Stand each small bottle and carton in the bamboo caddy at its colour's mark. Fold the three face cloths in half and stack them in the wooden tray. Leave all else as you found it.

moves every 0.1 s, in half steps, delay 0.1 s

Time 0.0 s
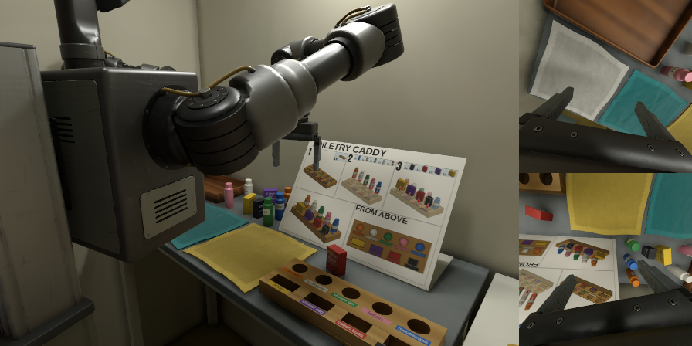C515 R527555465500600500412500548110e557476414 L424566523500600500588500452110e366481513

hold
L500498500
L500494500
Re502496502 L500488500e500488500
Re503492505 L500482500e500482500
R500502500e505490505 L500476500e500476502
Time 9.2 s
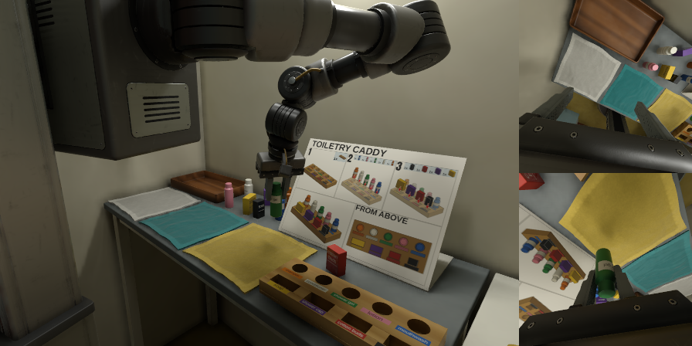C515 R513569441490594533404500471031e572479403 L424529523500600500588500452110e366443513

R553498418500466500500e542498350
R551498419500468500500e527496352
R551498417498468500500
R550500415498472500500
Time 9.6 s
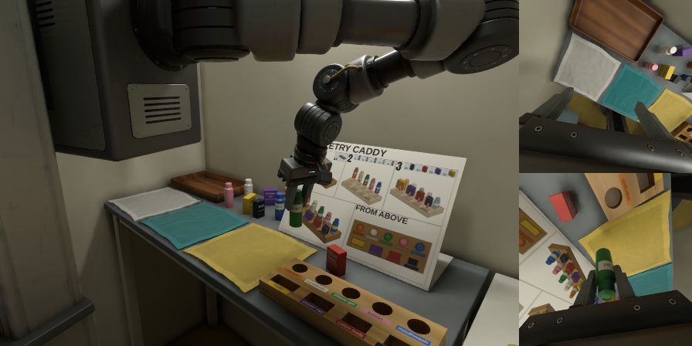C515 R524569424483594530413500450031e581479373 L424529523500600500588500452110e366443513

R548504414500478500500
R544508412500482500500
R543510411500486500500
R541510411500488500500
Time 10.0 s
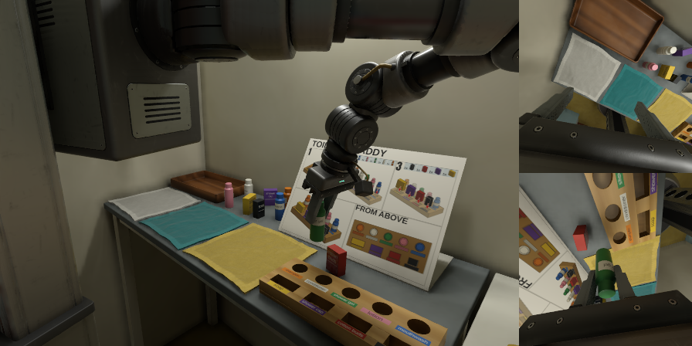C515 R533570407478594527422500437031e580480344 L424529523500600500588500452110e366443513

R540510413500488500500
R540510415498488498500
R539520419498490498500
R532530429500490500500
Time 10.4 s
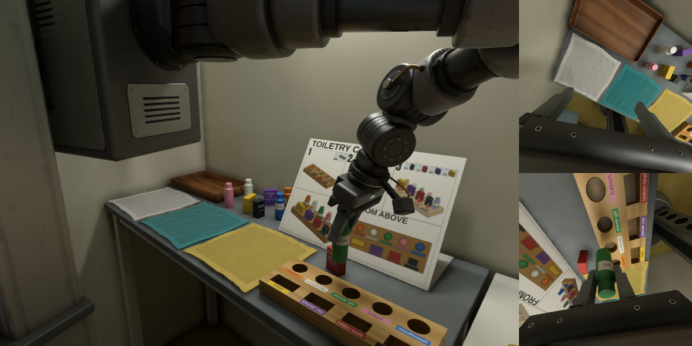C515 R541572389477594525427500431031e572480320 L424529523500600500588500452110e366443513

R521536453
R511532480
R503520497
hold
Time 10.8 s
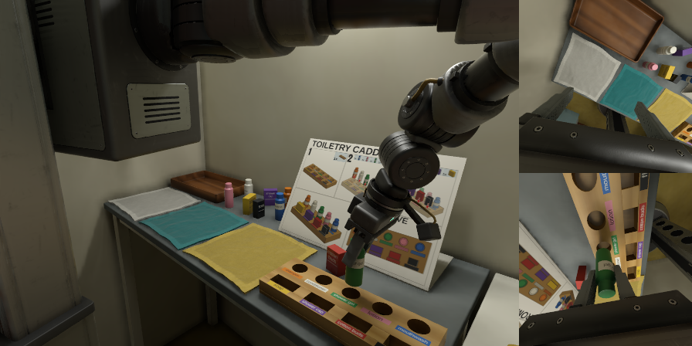C515 R545578381475594524430500429031e568480312 L424529523500600500588500452110e366443513

hold
hold
hold
R500500500
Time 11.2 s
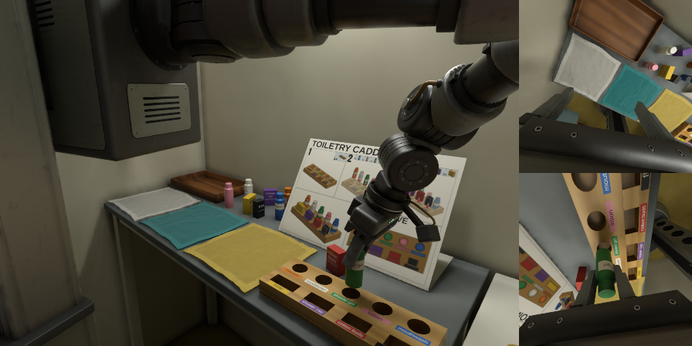C515 R545579381476594524430500429031e568480313 L424529523500600500588500452110e366443513

R500502500
R496504499
R495508497
R495512497
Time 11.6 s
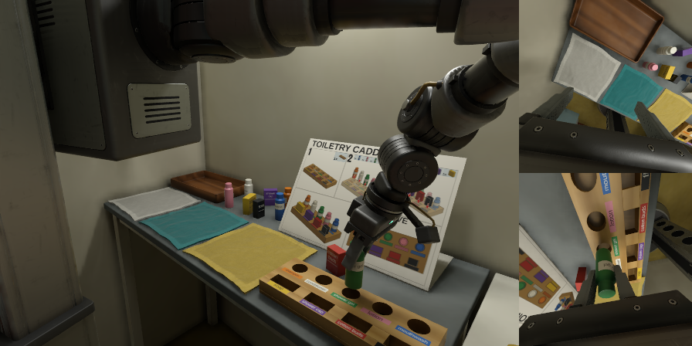C515 R545580381475594524430500429031e568480313 L424529523500600500588500452110e366443513

R498516500
R498520500
R500522500
R500522500
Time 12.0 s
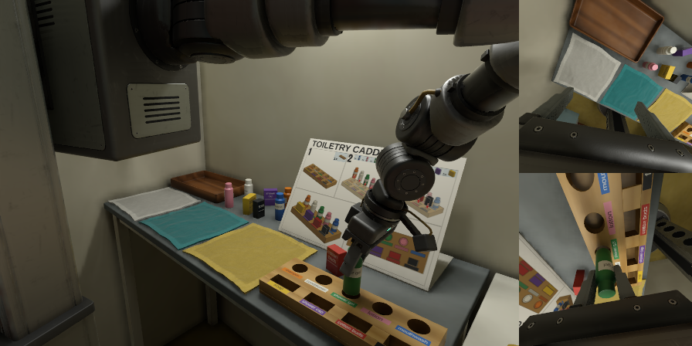C515 R544583381475594524430500429031e569480315 L424529523500600500588500452110e366443513

R500522500
R498520500
R500520500
R500516500
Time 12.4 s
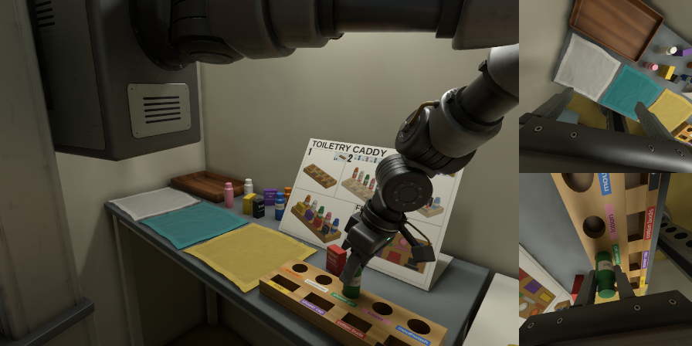C515 R544588381475594524430500429031e571481318 L424529523500600500588500452110e366443513

R500512500
hold
hold
R500500500
hold
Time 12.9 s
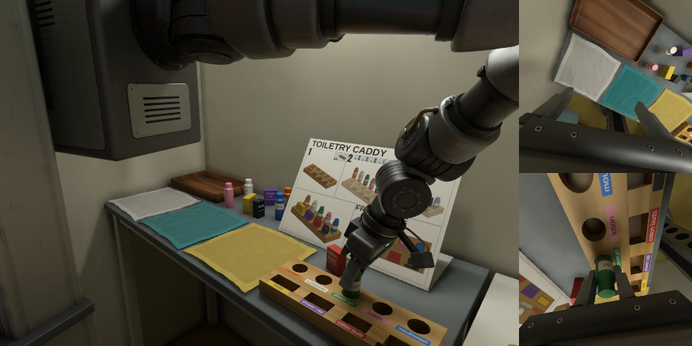C515 R544590381475594524430500429031e572482319 L424529523500600500588500452110e366443513

hold
R500500500500500500517
hold
hold
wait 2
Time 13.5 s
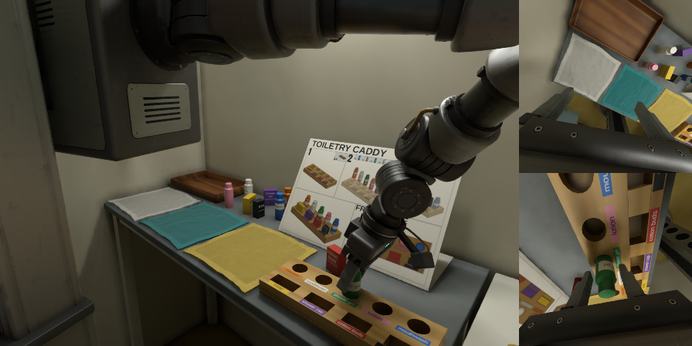C515 R544590381475594524430500429048e572482319 L424529523500600500588500452110e366443513

hold
R500484500
R500464500
R500440502
R495426505
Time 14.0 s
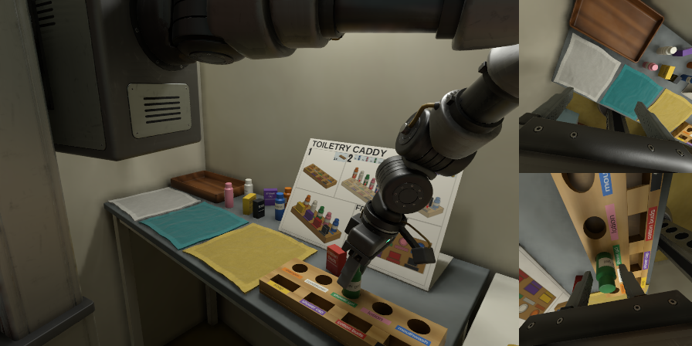C515 R544587381476594524430500429048e571481317 L424529523500600500588500452110e366443513

R488428526497502497500
R478442550495506497500
R469464575493510494500
R464482588493512494500
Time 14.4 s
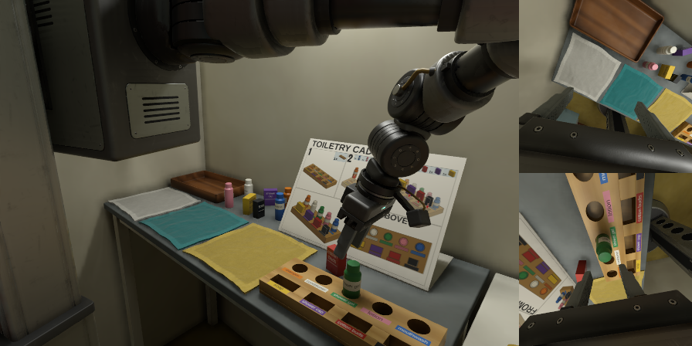C515 R542573385477595523428500430048e570480316 L424528523500600500588500452110e366443513

R459492591491512494500
R459492593491512494500
R459490593493512494500
R459490593493514494500
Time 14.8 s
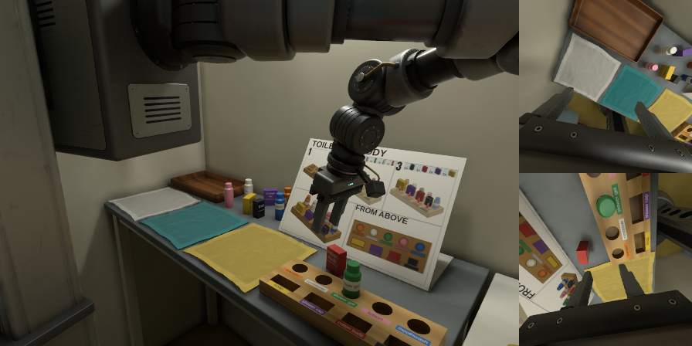C515 R534570403483597519423500436048e580481344 L424529523500600500588500452110e366443513

R455492592491514494500
R455498590489514493500
R454500588487516493500
R452502588487516493500
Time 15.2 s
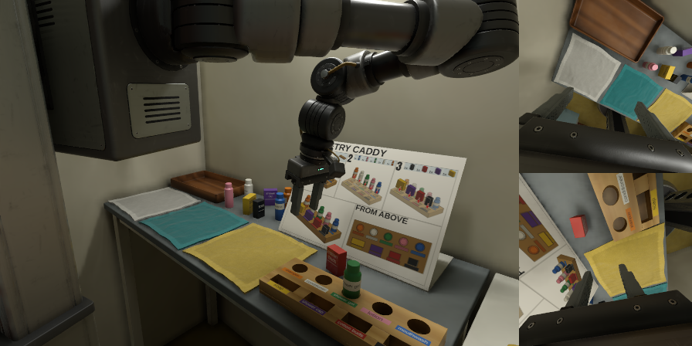C515 R526569422489598515417499444048e580481378 L424529523500600500588500452110e366443513

R450502585487516493500e444486647
R452502586489514493500e433484633
R452500588487514493500e430482622 Le498500500
R452502586487514495500e422472612 Le500500500
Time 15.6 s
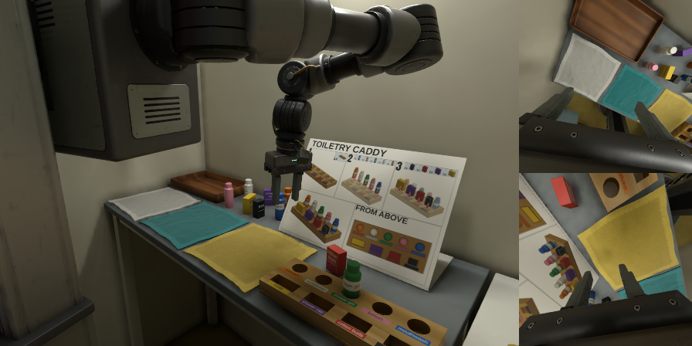C515 R516569440495600507412499453048e569479409 L424529523500600500588500452110e366443513

R450502585487516493500e417476604
R452500588489516493500e414486591
R456502586487514493500e416492582
R466506589487514493500e409482576
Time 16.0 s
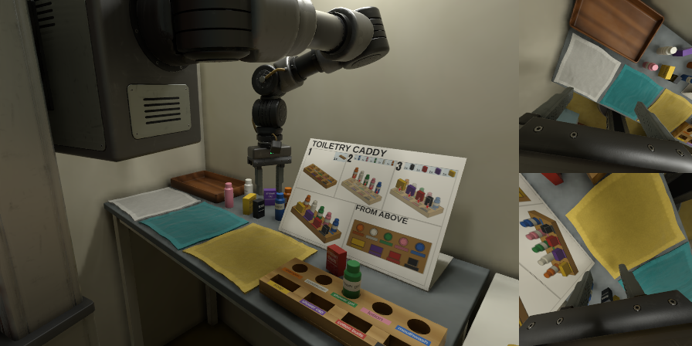C515 R507570457500600498407499463048e553475430 L424529523500600500588500452110e366443513

R498512584487510493500e423484559
R533516581487506495500e437498541
R559522575487502495500e449512534
R569526569489500495500
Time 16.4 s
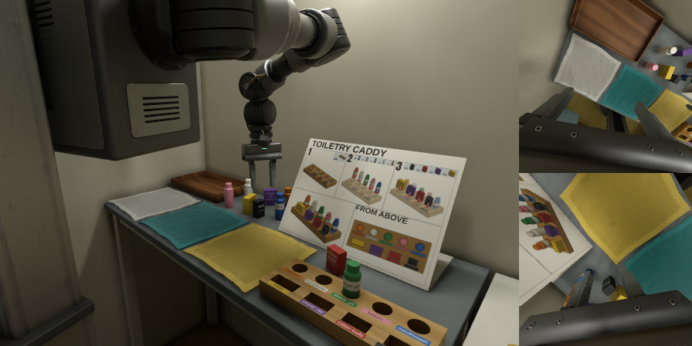C515 R505572474504599488405500470048e537473442 L424529523500600500588500452110e366443513

R560522554491500496500
R544516541
R524506522497500497500
R509502506
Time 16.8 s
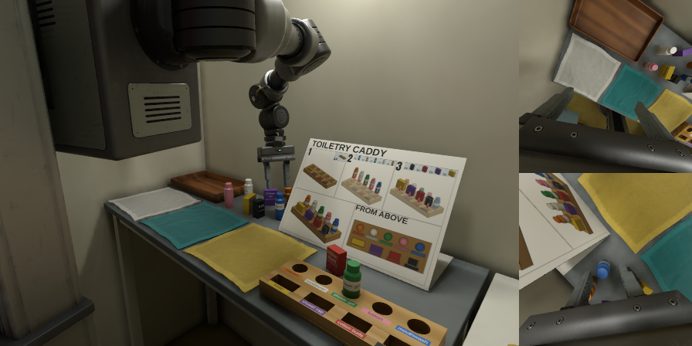C515 R516576486506598481405500470048e527477448 L424529523500600500587500452110e366443513

hold
R502500498502500500500
R502500500
hold
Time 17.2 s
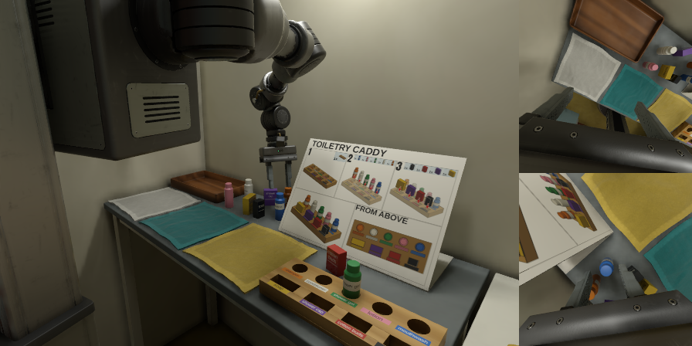C515 R517576486506598480405500470048e526478448 L424529523500600500588500452110e366443513

R500506500
R498514500
R498528500
R500538500
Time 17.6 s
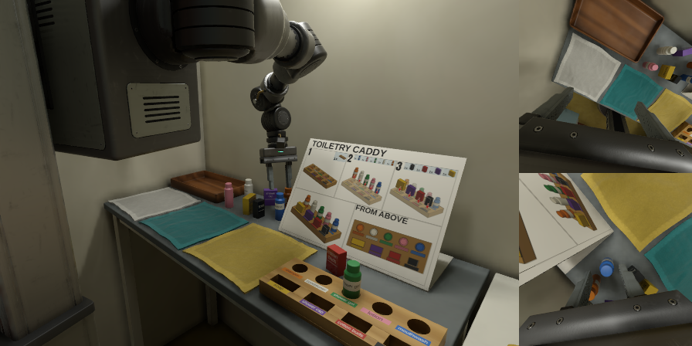C515 R517578487506598480405500470048e526479448 L424529523500600500588500452110e366443513

R500548500
R500548500
R500544500
R500534500
